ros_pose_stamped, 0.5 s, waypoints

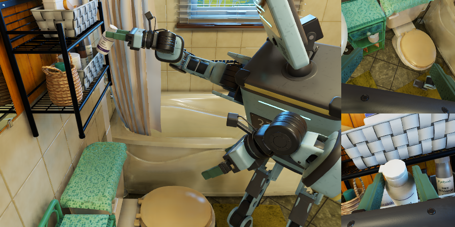R 394 -593 1319, 69 -70 17, -71 -70 -2, 46. L 462 -19 1087, 8 -67 -73, -99 -12 1, 110. Camera 933 289 1549, -60 -63 -50, -72 69 -1
right_pose: {position: {x: 0.3945, y: -0.5933, z: 1.3190}, orientation: {x: 0.590, y: -0.256, z: 0.709, w: 0.289}}
right_gripper: {position: 0.0459}
left_pose: {position: {x: 0.4624, y: -0.0185, z: 1.0867}, orientation: {x: 0.699, y: -0.616, z: 0.272, w: 0.243}}
left_gripper: {position: 0.1100}

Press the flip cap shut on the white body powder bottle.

right_pose: {position: {x: 0.4078, y: -0.6160, z: 1.3027}, orientation: {x: 0.455, y: -0.198, z: 0.804, w: 0.328}}
right_gripper: {position: 0.0361}
left_pose: {position: {x: 0.4624, y: -0.0184, z: 1.0867}, orientation: {x: 0.699, y: -0.616, z: 0.272, w: 0.243}}
